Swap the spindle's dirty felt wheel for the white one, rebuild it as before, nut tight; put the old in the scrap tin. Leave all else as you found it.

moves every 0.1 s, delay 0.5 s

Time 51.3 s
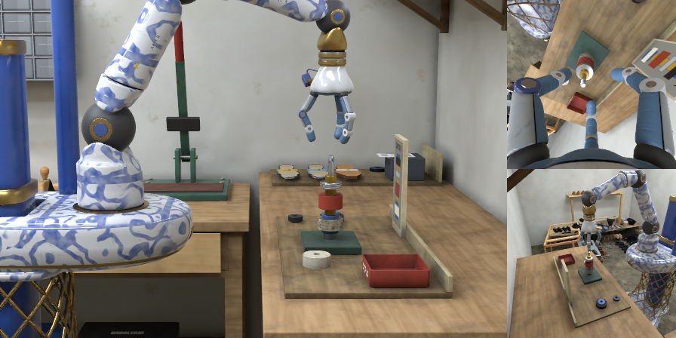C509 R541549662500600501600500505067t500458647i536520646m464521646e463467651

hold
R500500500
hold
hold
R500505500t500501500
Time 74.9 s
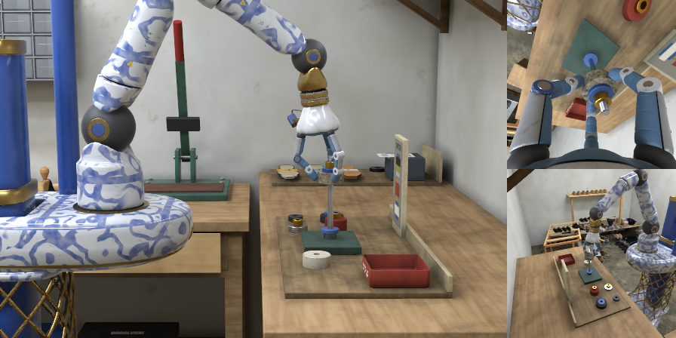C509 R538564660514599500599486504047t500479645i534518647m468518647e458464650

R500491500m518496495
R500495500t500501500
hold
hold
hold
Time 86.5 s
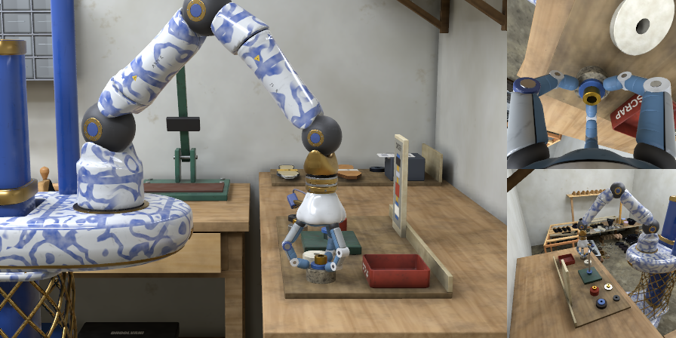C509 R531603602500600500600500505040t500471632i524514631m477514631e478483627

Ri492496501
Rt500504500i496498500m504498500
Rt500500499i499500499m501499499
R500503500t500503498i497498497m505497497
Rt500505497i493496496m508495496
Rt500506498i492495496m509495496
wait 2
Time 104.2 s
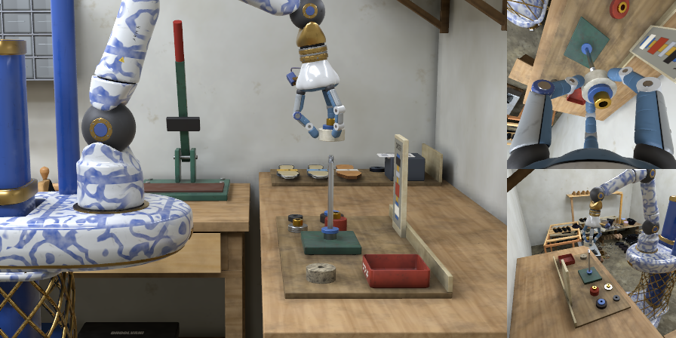C509 R537547660516599500599484505047t500479645i533516646m467517646e451462654

hold
hold
hold
hold
R500501500
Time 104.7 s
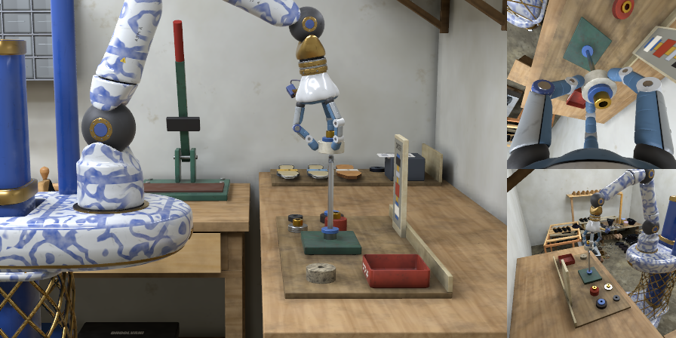C509 R537552660516599500599484504047t500479645i533516646m467517646e452462654

R500502499
R500504499m515496496
R500505500t500503499
R500504500
R500503500
R500502500
R500501500
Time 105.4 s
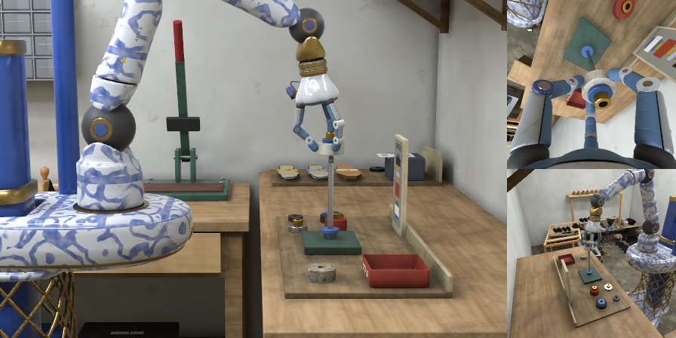C509 R537553660516599500599484504047t500479645i533516646m467517646e452462653

hold
Ri484497496
hold
hold
R500504500
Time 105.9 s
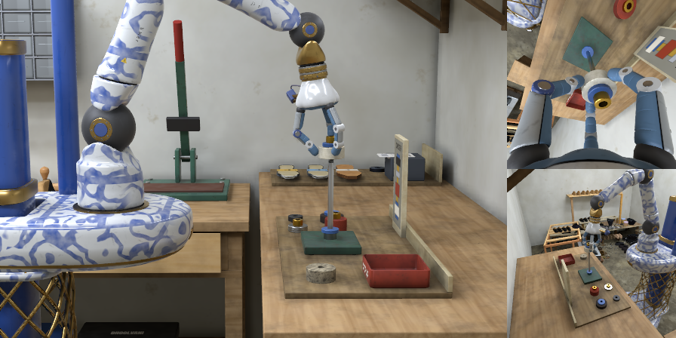C509 R538554660516599500599484504047t500479645i533516646m467517646e453462653

R500509500
R500511500
R500510500
R499509500t500502499e504501495
R499509500e503501495
R500507500e503501498
R500505500m516497496
hold
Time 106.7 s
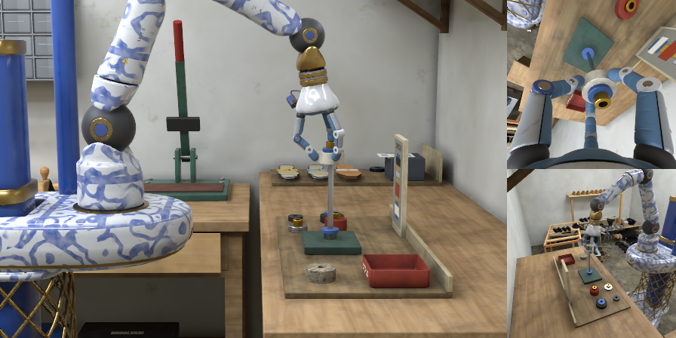C509 R538558660516599500599484504047t500479645i533516646m467517646e454463653

R500501500
hold
hold
R499500500
hold
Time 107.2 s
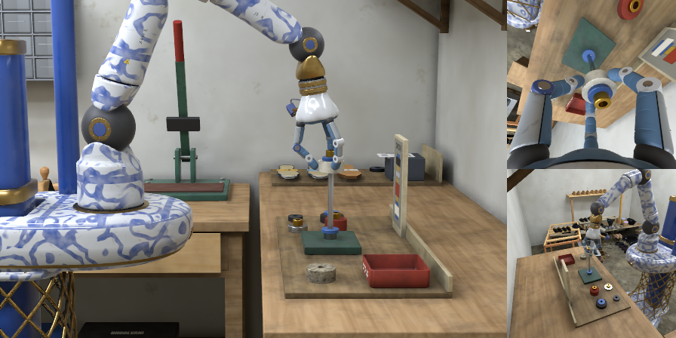C509 R538562660516599500599484504047t500479645i533516646m467517646e456463652

hold
hold
R500504500
R500508500
R500512500
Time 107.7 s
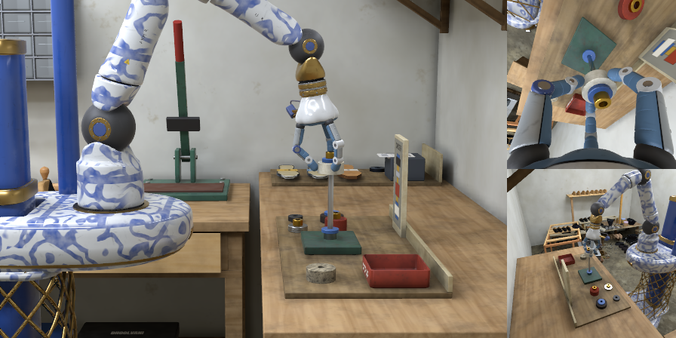C509 R537563660516599500599484504047t500479645i533517646m467517646e456463652

R500514500500500498500
R499515500501500495500
R498516499501500491500
R498518499500500488500
R498519500500500487500t500502500
R498517499500500488500
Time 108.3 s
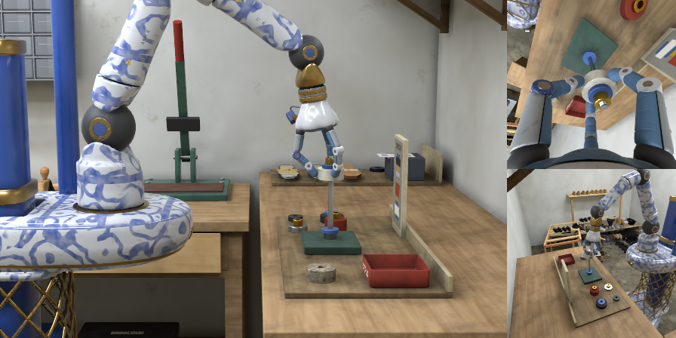C509 R538568660517599500598483505047t500479645i533516646m467517646e458464652

R499516500501500490500
R499519500i484496496
R500524500500500498500
R500528500
R500527500
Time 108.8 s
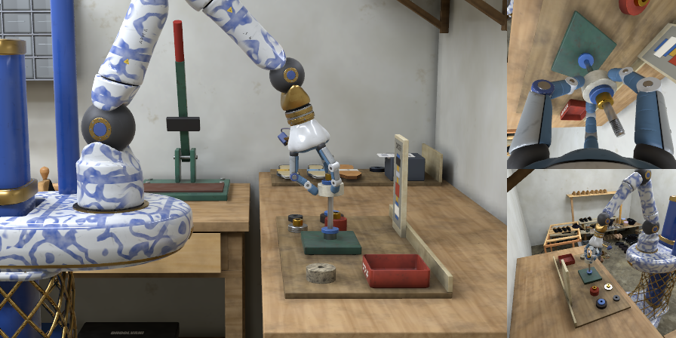C509 R537577660537593501593463505047t500480645i533517646m467518646e455463653

R500524499
R500519500
R499514500
R500510500
hold
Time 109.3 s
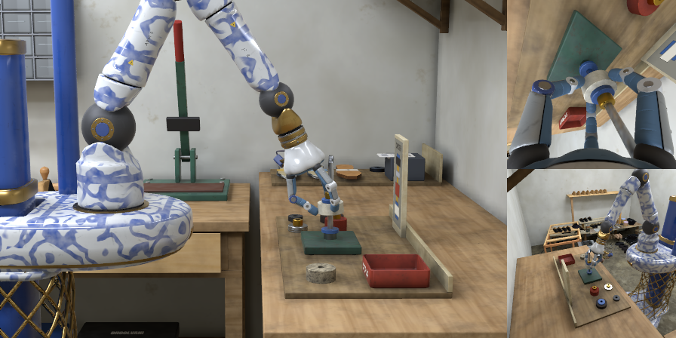C509 R537590660540592501592460504048t500480645i533517646m467518647e463467655

R500504499m515494496
Ri484494496
hold
Ri488495497m511495497
Rt500501500i496498499m504498499
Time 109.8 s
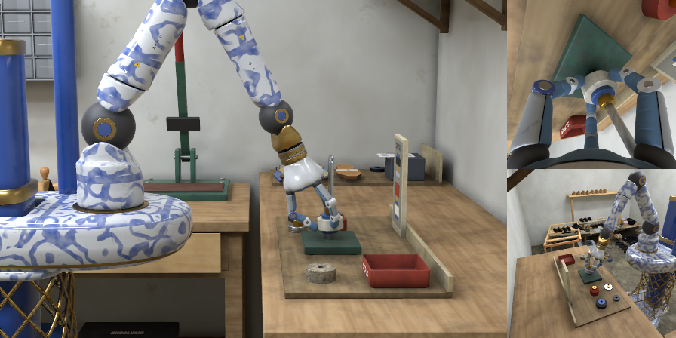C509 R537594660541591501591459504048t500480645i533518646m467519646e468469657

R501502500t500499500i501500500m499500500
Rt500498500i501501500m499501500
R501500500t500497500i501501500m499501500
Rt500497500i502501500m498501500
R500497499t500491501i504503500m495503500
R500492499t500480501i509506500m491506500
R500485500t500477501i511507500m489507500
R500475500t500483501i508505500m493504500
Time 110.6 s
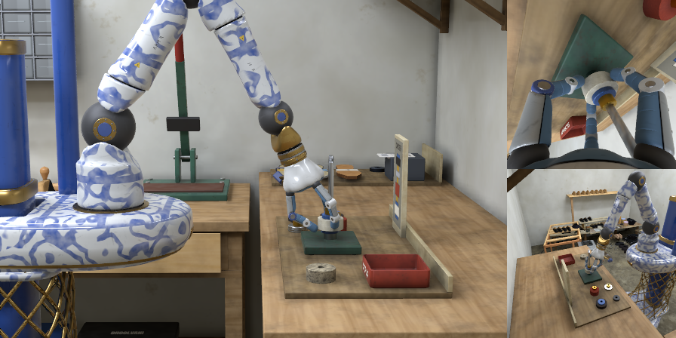C509 R537595660540591501591460504052t500479645i535520646m465520646e468469657

R500467500t500491501i503502500m498501500
R500470500500500502500i498500500m501499500
R501476500500500504500i497498500m503498500
R502476500500500508500i496498500m503498500
R502472500500500512500
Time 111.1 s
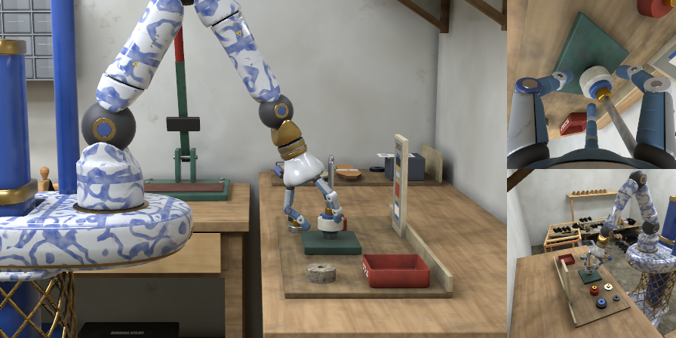C509 R537589660541591501591459504083t500455646i546526646m455526646e463467655

R502467500500500516500
R502464501500500518500
R502465500499500518500
R502468500499500516500
R502475501500500512500
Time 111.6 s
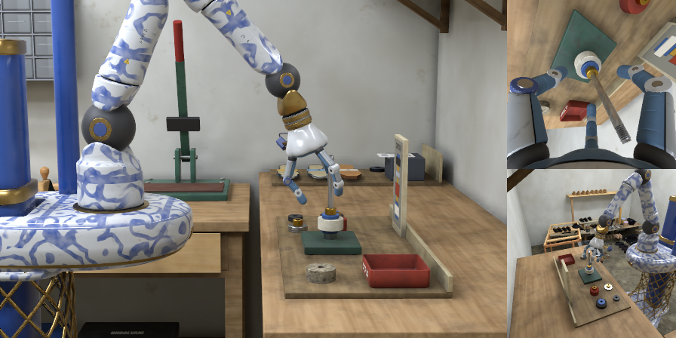C509 R537574660530595501595470504081t500452647i543525646m458524646e455463652

R502480504500500507500
R505483516
R509484530
R513491542
R515501549
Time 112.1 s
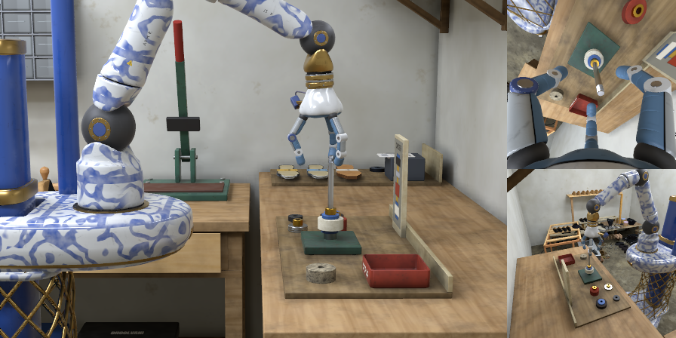C509 R537556660503600500600497504081t500452647i542524646m458524647e460465651

R516514550
R514525546
R511536537
R509545529
R506550520
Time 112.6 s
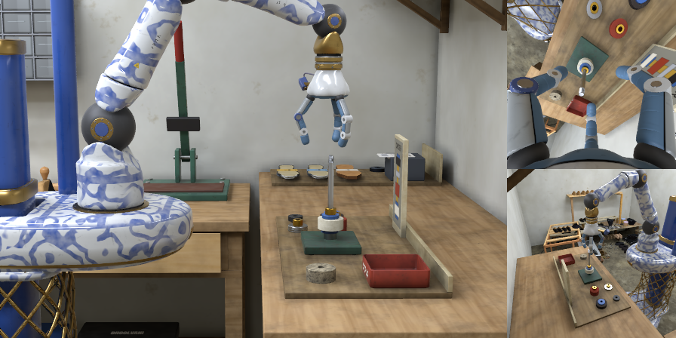C509 R542551677500600500600500504081t500452647i542524646m458524647e466468656

R504552513
R502551507
R501546504
R500533501
R500519499
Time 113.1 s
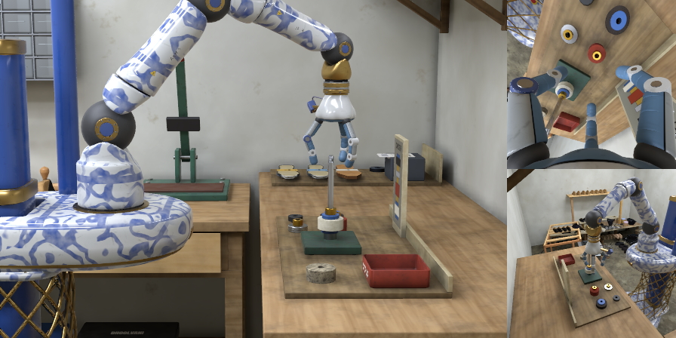C509 R548573696500600499600500504081t500452647i542524646m458524647e479478665

R499509499
hold
R500501500
hold
hold
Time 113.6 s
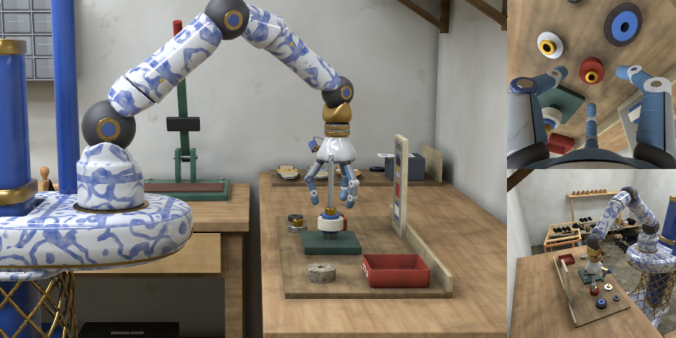C509 R548591698500600500600500505081t500452647i542524646m458524647e486486667

hold
R500504500t500503500i498499500m502499500
R500509500t500505500i496497500m504498500
R500517500t500505500i496497500
R500522500t500505500i496497500m504497500e509511499
R500519500t500501500i499500500m501499500
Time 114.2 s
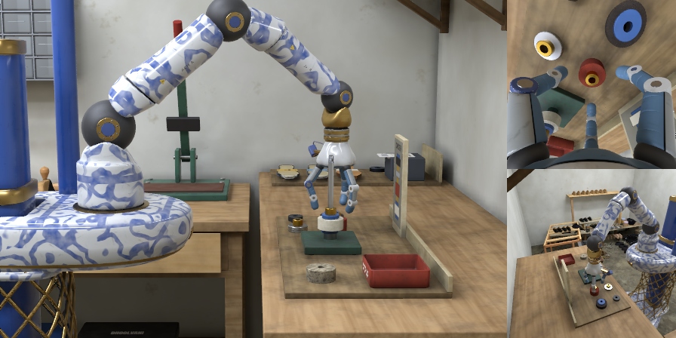C509 R548592697500600500600500505081t500452647i542524646m458524647e487486667

R500512500t500505499i494497499m506496499
R500506500t500501500i498499500m502499500
R500502500t500504500i496498500m504498500
Rt500499500i500500501m500500501
hold
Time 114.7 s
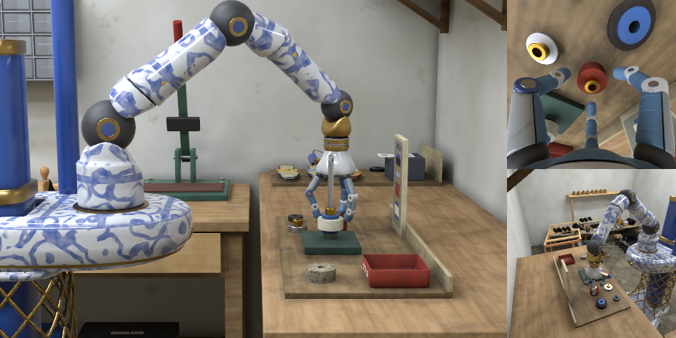C509 R549600698500600500600500505070t500458647i538521646m462522647e490490668

Rt500503500i498499500m502499500
Rt500509500i493496500m507496500
Rt500512500i489494500m511494500
Rt500501500i498499500m503499500
Rt500506498i491495497m509495497
Rt500512495i484491493m516491493
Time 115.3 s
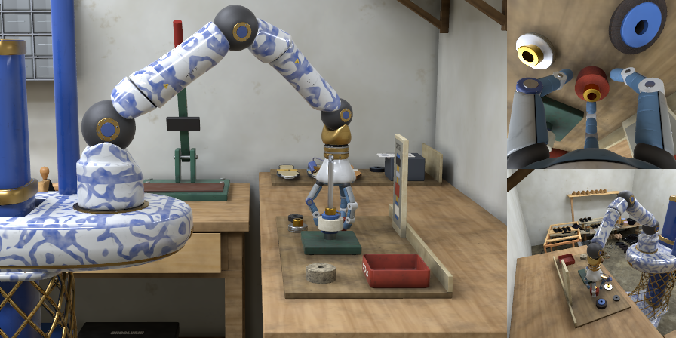C509 R548602698500600500600500505064t500460646i535520647m465520647e491491668

Rt500517494i479488491m521488491
R500495500
R500488500
R500477500
R500466499
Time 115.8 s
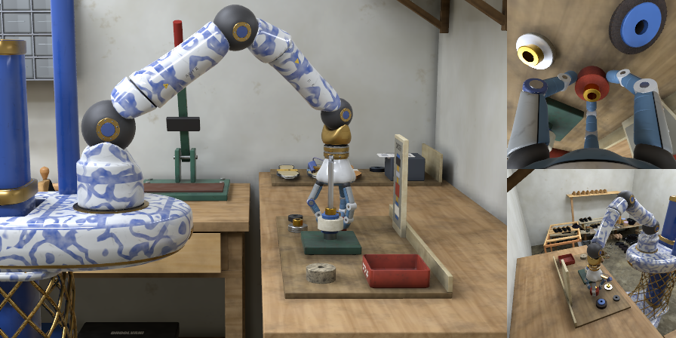C509 R548602698500600500600500505047t500469646i528516646m473516646e491491668

R500456498
R499449498
R499446497
R499446496
R499446494
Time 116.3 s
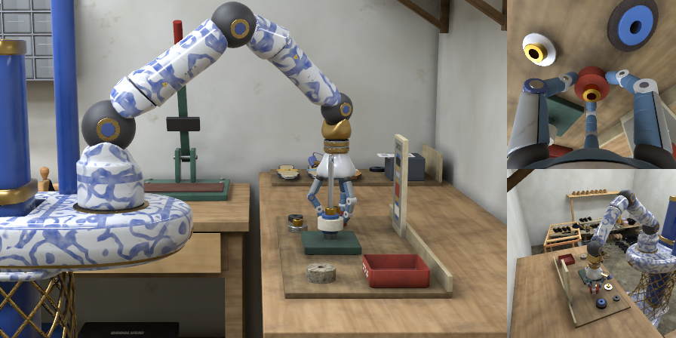C509 R548595698500600500600500505046t500469646i527516646m473515646e487487667

R499446492
R498446489
R497447486
R496449481
R495452476
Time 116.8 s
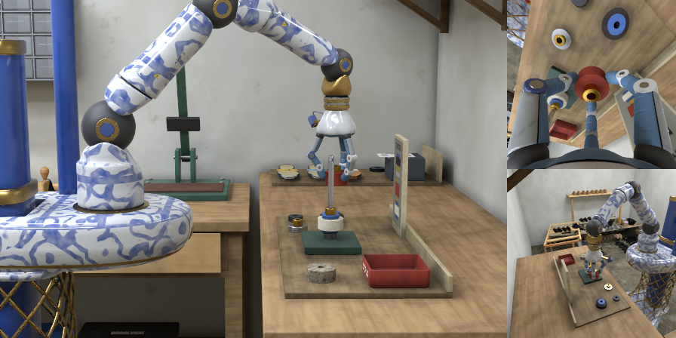C509 R548565696501600500600499505046t500469646i527516646m473515646e478477664

R494460468
R493468460
R491481454
R490493452
R492503460
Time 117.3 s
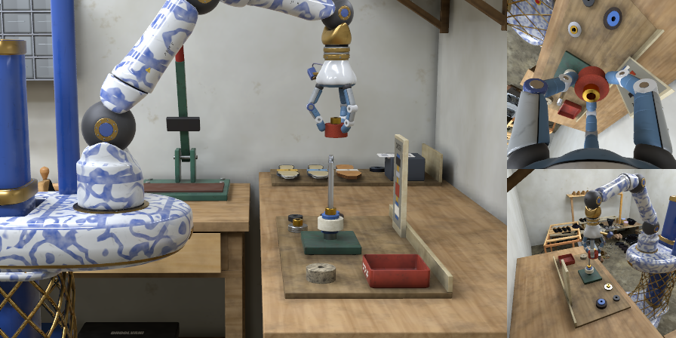C509 R546538687501600500600499505046t500469646i527516646m473515646e469471660

R494508470
R497510484
R499508494
R499505499
R500503500
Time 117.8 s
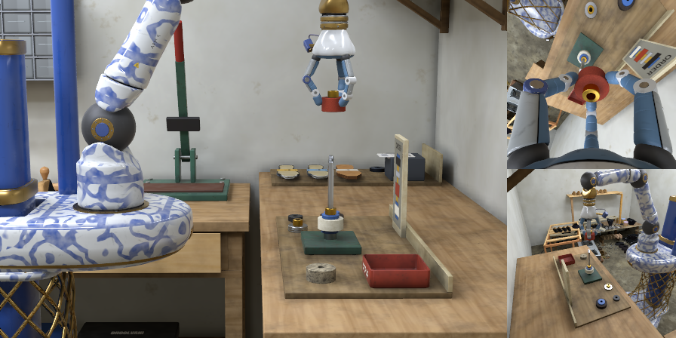C509 R542529666501600500600499504046t500469646i527516646m473515646e461466653

R500501500
hold
hold
R500504500
R500509500
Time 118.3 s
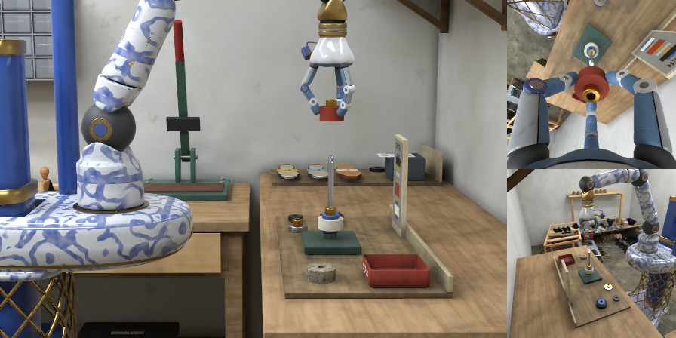C509 R541533660500600500600500504046t500469646i527516646m473515646e460465652

R500517500
R500524500
R500528500
R500527501
R499519501
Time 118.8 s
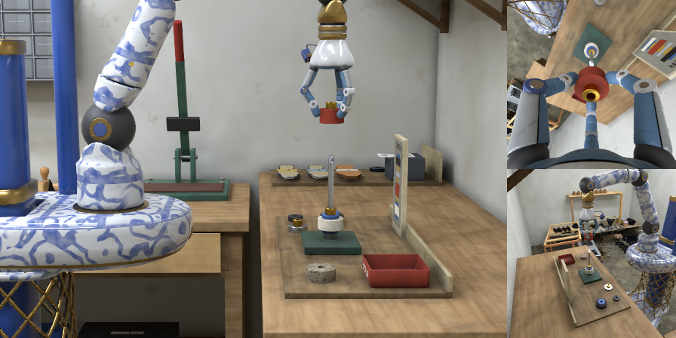C509 R541536660500600500600500504046t500469646i527516646m473515646e461466652

R499511500
hold
R500502500
R500501500
Rm520490492
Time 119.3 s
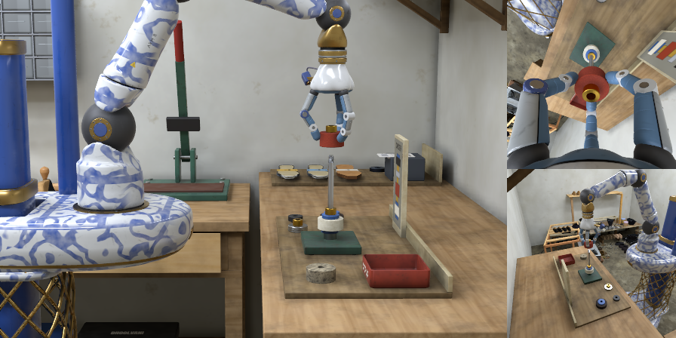C509 R541548660500600500600500505046t500469646i527516646m473515646e463467652

hold
hold
hold
R500501500
R500502500
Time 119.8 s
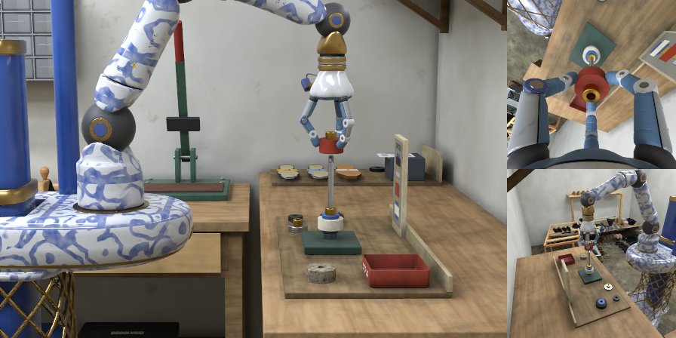C509 R541550660500600500600500504046t500470646i527516646m473516646e463467652

R500503500
R500504500
R500504499
R500503499
R500502500
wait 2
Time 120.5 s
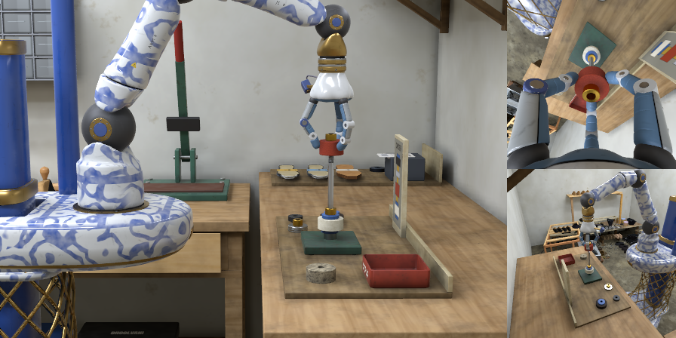C509 R541552660500600500600500504046t500470646i527516646m473516646e463467652

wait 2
R500505500
R500510500
R500513500
R500514500
R500512500
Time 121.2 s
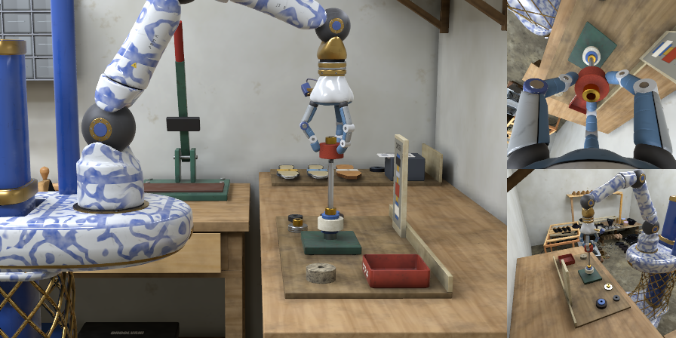C509 R541553660500600500600500504046t500470646i527516646m473516646e464467652

R500507500
R500503499
R500502499
R500501500
hold
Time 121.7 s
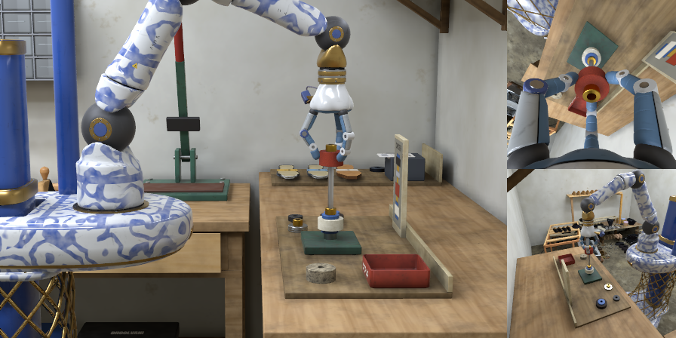C509 R541559660500600500600500504046t500470646i527516646m473516646e466468652

hold
hold
R500504500
R499510500e503502496
R499518500
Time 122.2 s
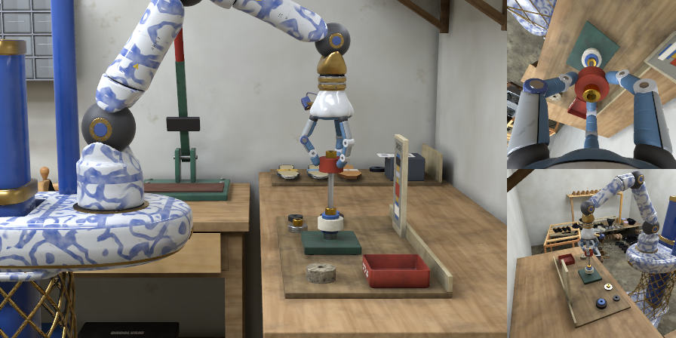C509 R541560660500600500600500504046t500470646i527516646m473516646e466468652

R499524500
R500527500
R500527500
R500525500
R500520500
R500513500
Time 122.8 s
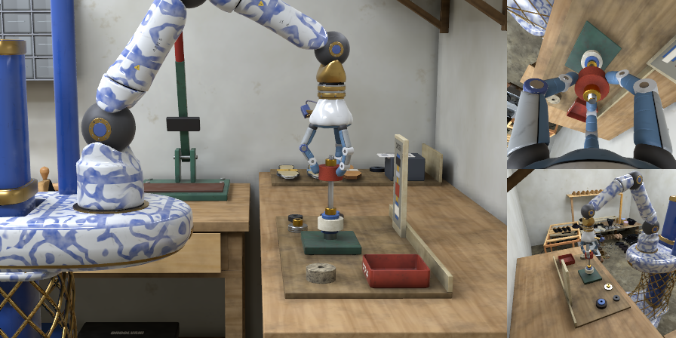C509 R541568660500600500600500505046t500470646i527516646m473516646e468470650

R500508500
hold
hold
hold
Rt500511497i485492495m515492495
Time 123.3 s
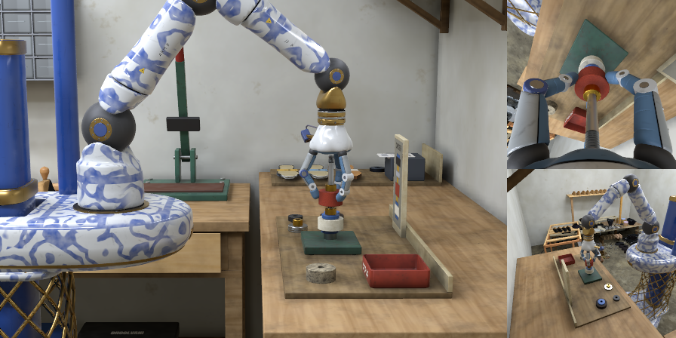C509 R541580660500600500600500504046t500470646i527516646m473516646e473473650

Rt500504499i495497499m505497499
R499499500t500499500i501500500m499500500
R499498500t500499500i501501500m499501500
R500493500t500498500i501501500m499501500
R500486500t500498500i501501500m499501500
R500474500t500495500i504502500m496502500
R500463500t500495500m495502500
R500457500m496502500
R500455500t500498500i502501500
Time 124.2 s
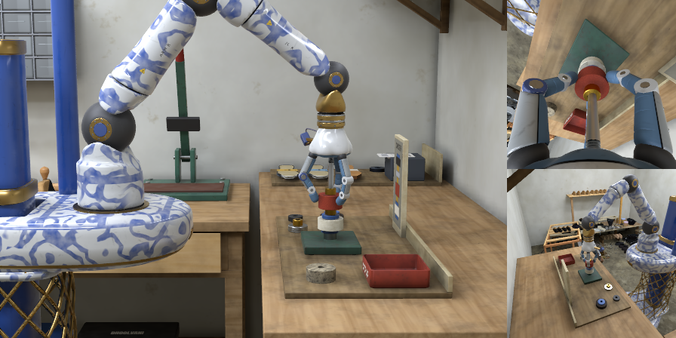C509 R541579660500600500600500505051t500467646i529517646m471517646e473473650

R498460504t500499500
R495468511
R490479525
R486488538
R482499546
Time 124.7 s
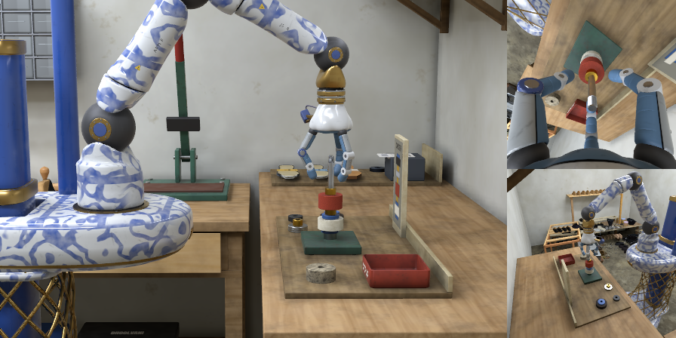C509 R541563660501600500600499505060t500462646i533519646m467519647e466468651

R481508547
R483518544
R485527539
R487537532
R489544525
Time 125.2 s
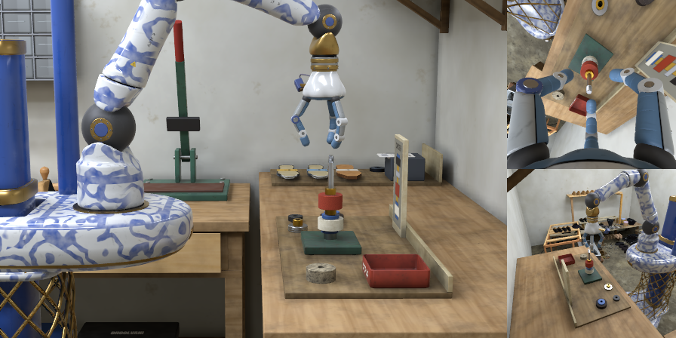C509 R536550673501600500600499504061t500461646i534519646m466519647e459465656

R493548517
R495549511
R497546506
R498541503
R499530501
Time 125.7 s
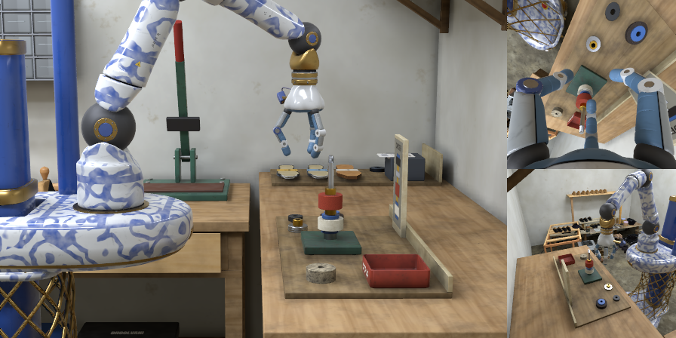C509 R528564693500600499600500504061t500461646i534519646m466519647e463467662

R500517500
R500507500
R500503500
hold
hold
